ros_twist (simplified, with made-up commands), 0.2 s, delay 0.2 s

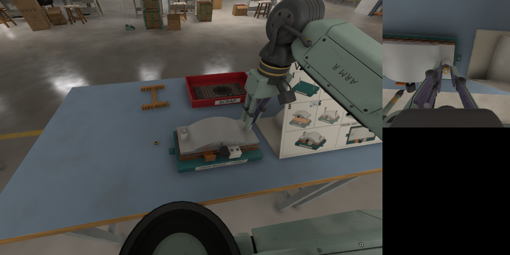R 520 -253 972, 0 1 -100, 5 -100 -1, 19. Base. Head -10 48. Camera 233 -13 1285, 66 -12 -74, -17 -98 0

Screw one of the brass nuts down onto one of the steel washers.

twist: {linear: {x: 0.002, y: 0.000, z: -0.001}, angular: {x: 0.00, y: 0.01, z: -0.56}}
gripper: {position: 0.008}
cmd_vel: {linear: {x: 0.000, y: 0.000}, angular: {z: 0.00}}
head: {pan: 0.00, tilt: 0.00}
